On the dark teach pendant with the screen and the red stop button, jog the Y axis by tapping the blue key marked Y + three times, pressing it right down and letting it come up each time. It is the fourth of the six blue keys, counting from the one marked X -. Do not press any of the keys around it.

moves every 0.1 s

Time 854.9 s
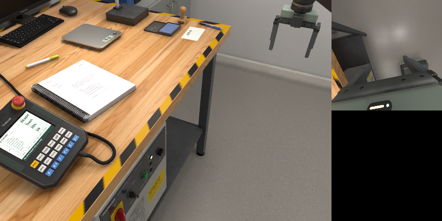C540 R610632488500600500589500455110e611565463

R500500500500500500460
R492500499500500501460
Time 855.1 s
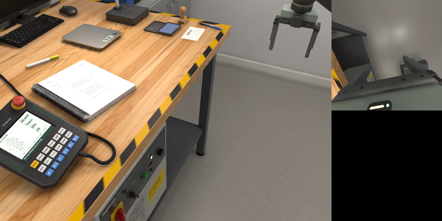C540 R609632488500600500589500455110e611565463

R481500498501499502460
R466500497501499504500
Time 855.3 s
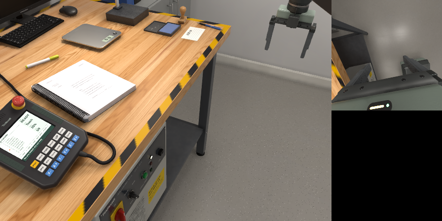C540 R604632488498600501589502455101e608565462

R452499494501499506500
R446499493501498506460
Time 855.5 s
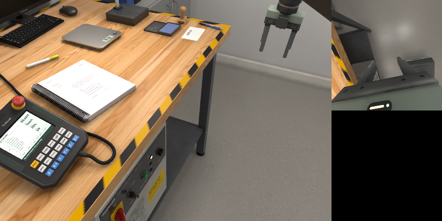C540 R592632486493600501590507456055e602565461

R444498491501498506460
R445498490502498507460
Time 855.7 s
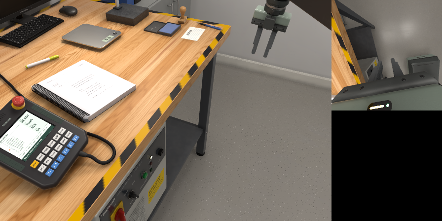C540 R580631484489599502590511458015e593565459

R445498488502498507470
R446497487501499506500
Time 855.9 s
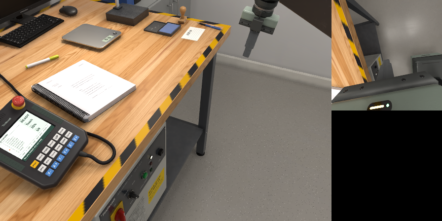C540 R568631481484599504590516459000e585565455

R446497486501499506500
R446497484501498506500
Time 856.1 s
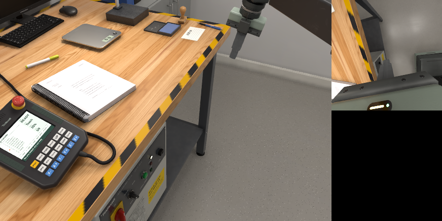C540 R556630478480598504590520460000e577565452

R447496483501498506500
R447496481501499506500
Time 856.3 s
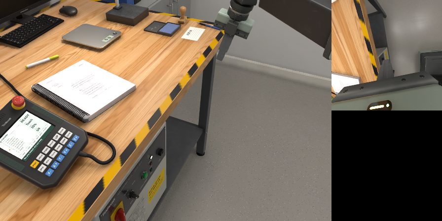C540 R544630474476597505589523461000e570565448

R448497480501499506500
R449497478501499505500
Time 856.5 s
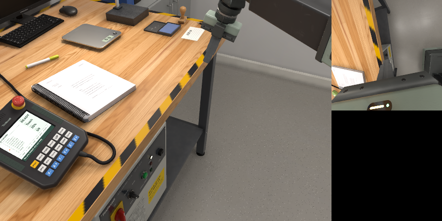C540 R532629470473596505588527462000e562565444

R450496477501499505500
R451496475501498505500
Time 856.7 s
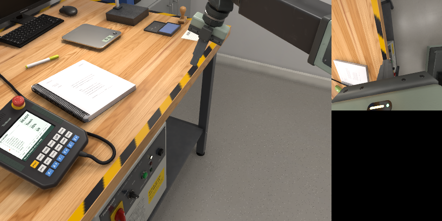C540 R521628464470595506588530463000e554565439

R451496473501498505500
R452496472501499504500
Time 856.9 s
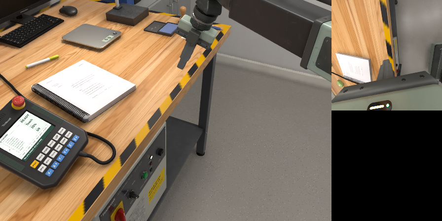C540 R510628458466594506587533464000e547565433

R453496470501499504500
R455497468500499504500
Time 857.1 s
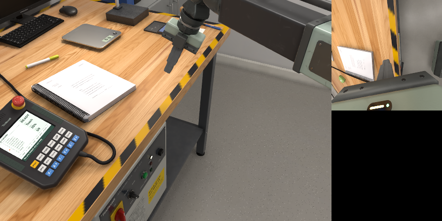C540 R500627452464593507587536465000e539565427

R456497467500499504500
R457497466500499503500
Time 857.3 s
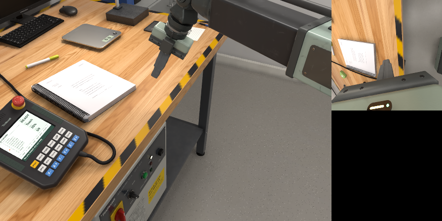C540 R491627444462592507586538466000e532565421

R458497464501499503500
R460497462501499503500
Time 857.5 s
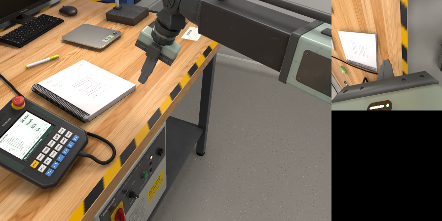C540 R481626436460592507586540467000e525565414

R461497461
R463498460500500502500
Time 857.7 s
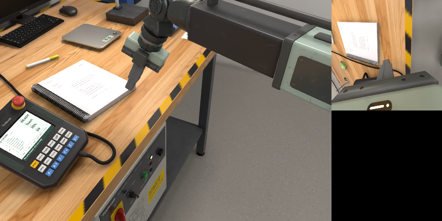C540 R473626427459591507585541467000e519565406

R464498458500500503500
R467498457
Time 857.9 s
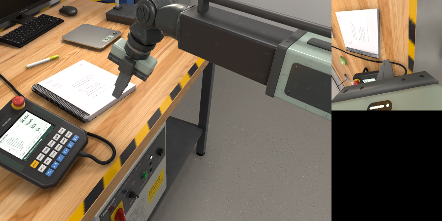C540 R465625418458590508584542467000e513565398

R469498456500499502500
R471498454
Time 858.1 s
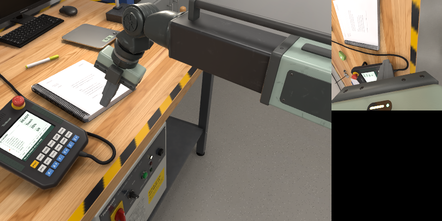C540 R458625408457590508584543467000e507565389

R472499453
R474499452
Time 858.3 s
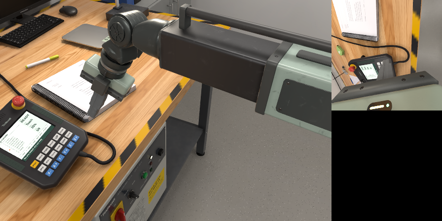C540 R452625398457590508584543468000e503565380

R476499451
R481499457
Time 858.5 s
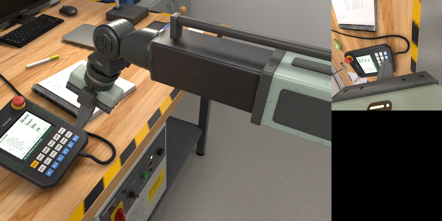C540 R447625387457590508584543468000e498565370

R487499468
R492499480
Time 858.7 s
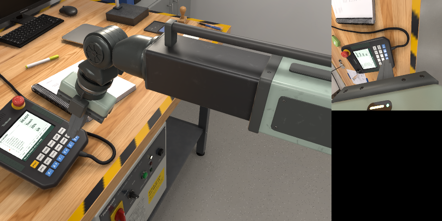C540 R444625381457590508584543468000e496565364

R497499492
hold
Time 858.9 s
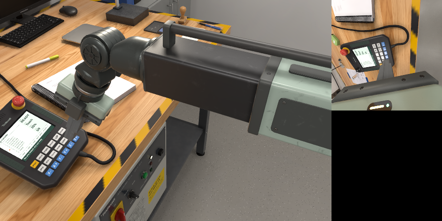C540 R444625380457590508584543467000e495565362

hold
R500500500
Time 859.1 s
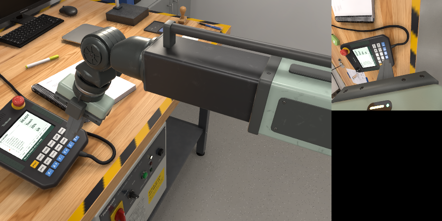C540 R444625380457590507584543468000e495565362

R500502500e501503501
R500509500e501510501
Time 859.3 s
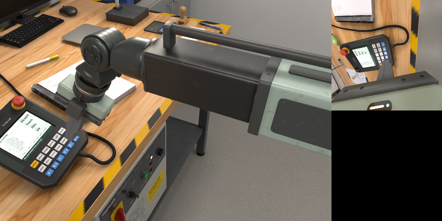C540 R444626380457590507584543468000e495565362

R500518500e500517501
R500524500e498522501
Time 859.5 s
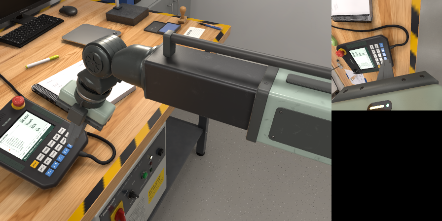C540 R444630380457590507584543468000e495569362

R500527500e497522501
R500527500e496522501
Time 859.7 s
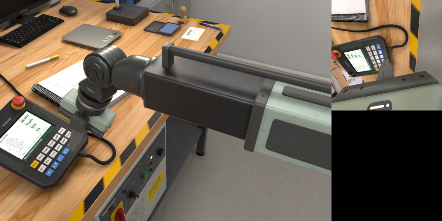C540 R444636380458590507585542467000e495574363

R500525500e499521501
R500520500e503522500
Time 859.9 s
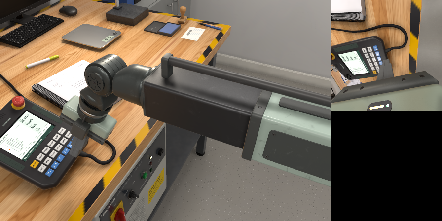C540 R444641380457590507584542467000e494579363

R500512500e504514500
hold
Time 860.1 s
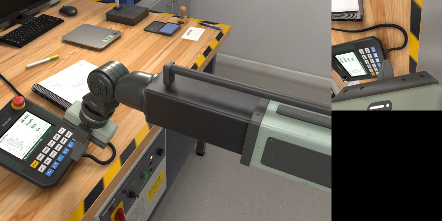C540 R444643380457590507584543468000e495582362

hold
hold
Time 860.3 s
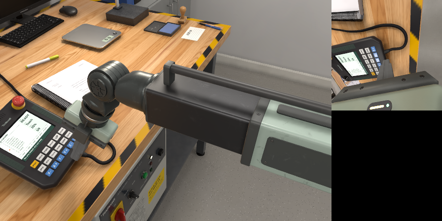C540 R444642380457590507584543468000e495582362

hold
R491499504500500501500
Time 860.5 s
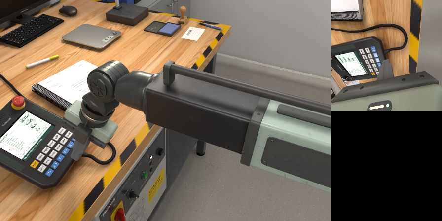C540 R444642380456590507584543468000e495582362

R482498508500500502500
R482498508500500502500
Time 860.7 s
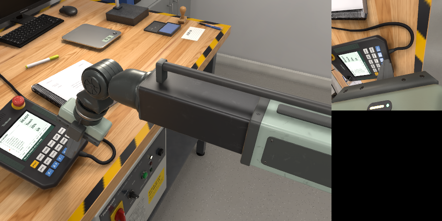C540 R439642382455589507583545468000e492582364

R488499505
R493501503500500499500
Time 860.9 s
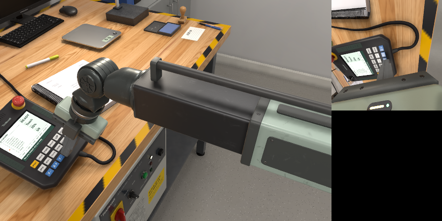C540 R437642383455589507583545468000e490582365

R497504502500500496500
R499506501499500494500
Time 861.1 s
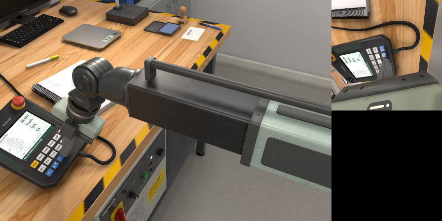C540 R436643383458591507585542467000e487582366

R500505501499500494500
R500503501
